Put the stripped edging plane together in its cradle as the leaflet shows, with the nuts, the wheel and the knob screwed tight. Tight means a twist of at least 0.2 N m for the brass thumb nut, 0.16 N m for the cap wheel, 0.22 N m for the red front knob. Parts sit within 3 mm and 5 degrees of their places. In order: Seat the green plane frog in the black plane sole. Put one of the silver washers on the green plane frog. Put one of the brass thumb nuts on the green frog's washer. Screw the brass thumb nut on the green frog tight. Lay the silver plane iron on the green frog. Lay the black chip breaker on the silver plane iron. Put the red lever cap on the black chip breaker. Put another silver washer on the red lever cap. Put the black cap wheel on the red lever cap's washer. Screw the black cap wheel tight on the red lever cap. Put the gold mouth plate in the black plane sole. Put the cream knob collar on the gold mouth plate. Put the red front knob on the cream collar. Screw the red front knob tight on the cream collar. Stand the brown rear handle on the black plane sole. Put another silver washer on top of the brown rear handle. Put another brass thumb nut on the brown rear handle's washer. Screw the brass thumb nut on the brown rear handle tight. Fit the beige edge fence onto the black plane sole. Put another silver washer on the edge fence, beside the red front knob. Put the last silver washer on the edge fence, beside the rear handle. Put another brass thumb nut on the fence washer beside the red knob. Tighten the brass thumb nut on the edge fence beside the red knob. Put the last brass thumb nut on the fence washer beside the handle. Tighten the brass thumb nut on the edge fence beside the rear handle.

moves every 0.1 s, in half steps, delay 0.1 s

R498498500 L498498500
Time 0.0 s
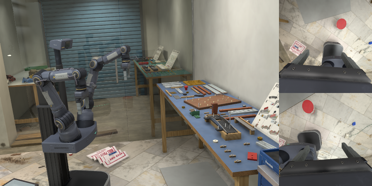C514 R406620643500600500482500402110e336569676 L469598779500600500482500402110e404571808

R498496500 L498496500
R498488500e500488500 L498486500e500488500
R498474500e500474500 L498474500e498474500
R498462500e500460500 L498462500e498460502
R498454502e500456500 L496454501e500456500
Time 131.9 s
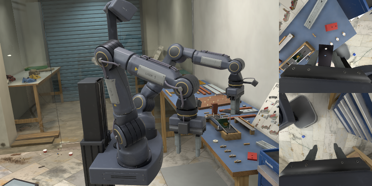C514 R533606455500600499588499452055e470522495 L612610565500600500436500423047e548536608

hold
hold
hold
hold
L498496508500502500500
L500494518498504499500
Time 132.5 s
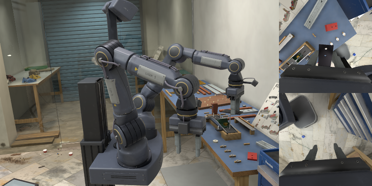C514 R533606455500600499588499452055e470522495 L612610566500600500436500424047e548536608

L500500545492512498500
L500510572487520498500
L503518602484528496500
L503518620482534496500
L504510631480536495500
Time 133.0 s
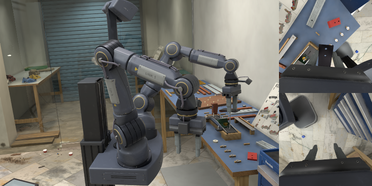C514 R533606455500600499588499452055e470522495 L613613585502599489422495437047e543534624

L503502629479536492500
L505500630480538490500
L504502627481538488500
L504514627481536488500
L504528627481534488500
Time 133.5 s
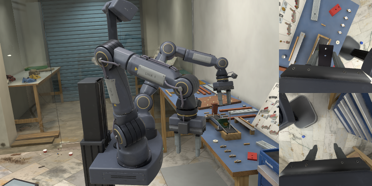C514 R533606455500600499588499452055e470522495 L614615618503596471406493467047e538536642

L504542614484530487500
L503552593488526487500
R498500499 L502554572489520490500
L501548552493516492500
L499534524
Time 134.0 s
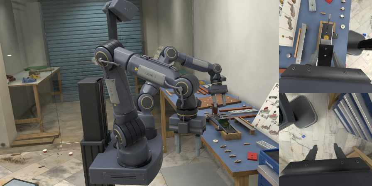C514 R533606455500600499588499452055e470522495 L616628641504591459401500489047e541544653

L498524504499504497500
L498512495
hold
hold
hold
hold
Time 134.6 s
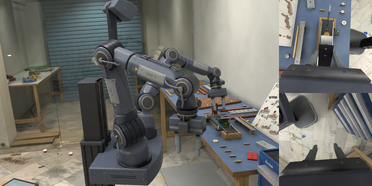C514 R533606455500600499588499452055e470522495 L616631641504591458401500489047e542546654

hold
hold
hold
hold
L497498496
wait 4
L498500499
L499504497498500499500
L498508495
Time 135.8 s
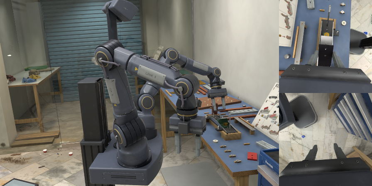C514 R533606455500600499588499452055e470522495 L616631640504591458401500489047e542546654

L498508495
L498508495500502500500
L499508493
L499508493
L498506495
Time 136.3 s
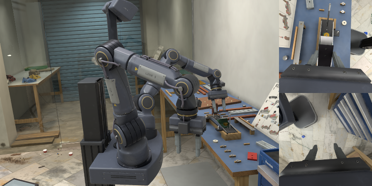C514 R533606455500600499588499452055e470522495 L616634639504590457400500490047e543547654

L498506495498500499500
L498506495
L497506496
L497506496
L497506496
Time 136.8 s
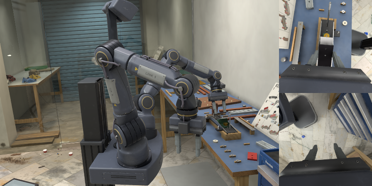C514 R533606455500600499588499452055e470522495 L616636638504590457400500490047e544547654

L498506495
L498506495
L498508495
L499508493
L499508493
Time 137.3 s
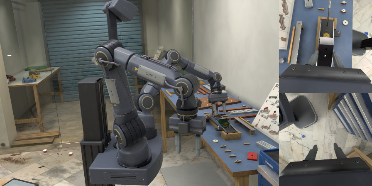C514 R533606455500600499588499452055e470522495 L616639637504590457400500490047e545548655

L498508495
L498508495
L498508495
L498508495
L498506495
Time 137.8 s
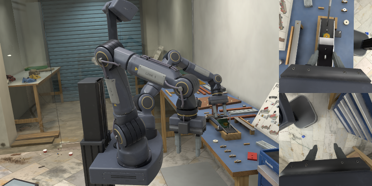C514 R533606455500600499588499452055e470522495 L616641635504590457400500490047e546549655

L498506495
hold
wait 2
L499498497500500500514
L499498497500500500508
hold
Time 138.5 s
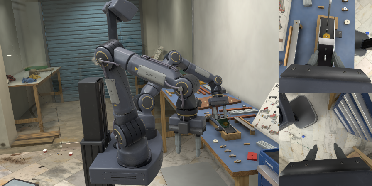C514 R533606455500600499588499452055e470522495 L616643635504590457400500490047e546550654

hold
hold
hold
L497492505
L496478512
L497460510501502498500
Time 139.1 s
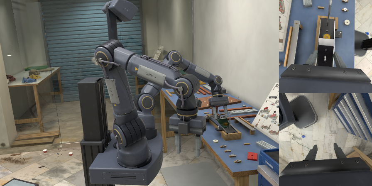C514 R533606455500600499588499452055e470522495 L616642635504590457400500490055e546549654

L496448498503504499500
L500446469505506498503
L505452431511510496500
L508462399513514496500
L509468384516516495500
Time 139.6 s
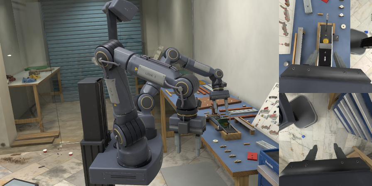C514 R533606455500600499588499452055e470522495 L617630627504592462400502496055e543543648

L509476379516516495500
L510484377518516496500
L510492377517518497500
L509496375515518496500
L510500377515518496500
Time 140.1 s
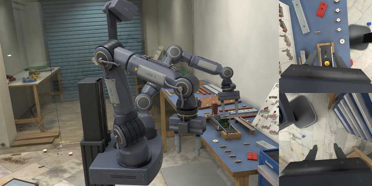C514 R533606455500600499588499452055e470522495 L620626596502597475401505512058e550541633

L510500377517518497500
L509510379516516499500
L510522377514516498500
L509540388514516498500
L509558393514516498500
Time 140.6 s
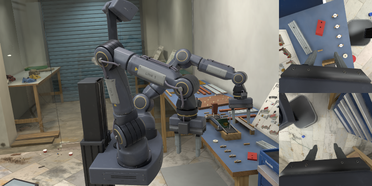C514 R533606455500600499588499452055e470522495 L623629565501599489404504527058e561548610

L508568403513514500500
L506566416509512500500
L504562433507510499500
L503556454505508498500
L502546474
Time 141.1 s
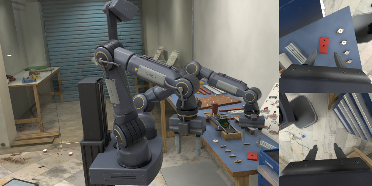C514 R533606455500600499588499452055e470522495 L625647542500600500408500539058e568563591

L500532491
L500518500500500500500
hold
hold
hold
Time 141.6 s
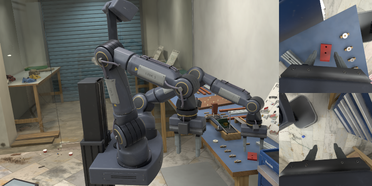C514 R533606455500600499588499452055e470522495 L625652540500600500408500539058e569566589

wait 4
L498498504
hold
hold
hold
L498510504
L497520505
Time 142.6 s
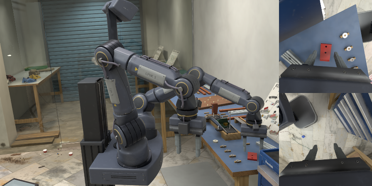C514 R533606455500600499588499452055e470522495 L625653540500600500408500539058e569566589

L497530505
L498530504
L498524504
L499516502
hold
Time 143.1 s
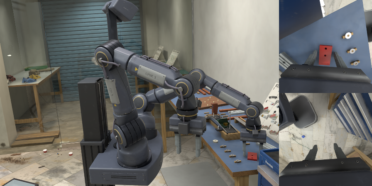C514 R533606455500600499588499452055e470522495 L625659541500600500408500539058e571569589

hold
L498498504
L496498503498500499460
L497498501498500499460
L499498502500500500460
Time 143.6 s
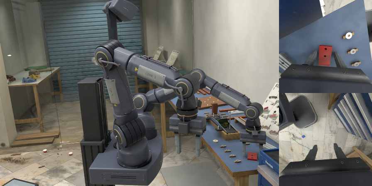C514 R533606455500600499588499452055e470522495 L625660541500600500408500539058e571569589

hold
hold
L497498501501500498460
L497498501501500498490
L497498501500502500490
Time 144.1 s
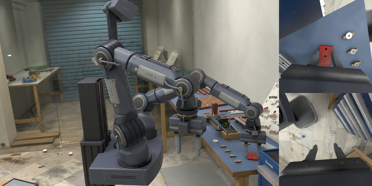C514 R533606455500600499588499452055e470522495 L625660541501600500408500539041e570569588

L499498502500502500490
hold
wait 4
L498482504
L495464506498498499500
L479442523496496500500
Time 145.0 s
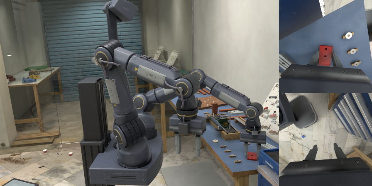C514 R533606455500600499588499452055e470522495 L625656541501600500408501540041e570567589

L462430546496494500500
L448422568493492501500
L438422579491490500500
L434420588491488500500
L432420591490488502500
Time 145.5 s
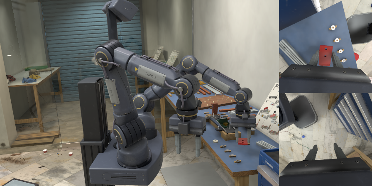C514 R533606455500600499588499452055e470522495 L614640555502600494406504534041e558545609

L442434598487488503500
L451446612486486502500
L465470619486484502500
L475484626486482502500
L482494630485480504500
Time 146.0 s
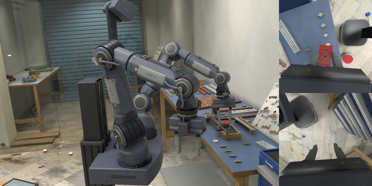C514 R533606455500600499588499452055e470522495 L601627582502598483402506521041e539533632

L486496627485482504500
L492500628485482504500
L499502627482482504500
L518506625482482504500
L538512617485482504500
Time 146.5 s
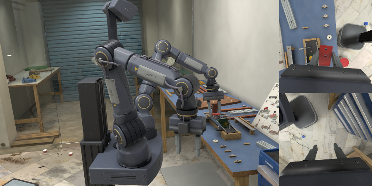C514 R533606455500600499588499452055e470522495 L601627618503594467400504502041e531533645

L553516605487484504500
L558516589487486504500
L551518568489490504500
L538518546493492501500
L521518521
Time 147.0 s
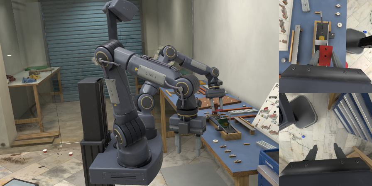C514 R533606455500600499588499452055e470522495 L614632639504591458400500491041e542544652

L508518502
hold
L499504497
hold
hold
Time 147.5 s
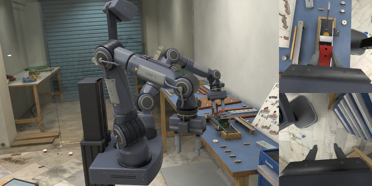C514 R533606455500600499588499452055e470522495 L615635639505590458401500490041e543546653

hold
hold
hold
hold
hold
L499498497
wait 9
L499500497
L501504498502500501500
L502506496
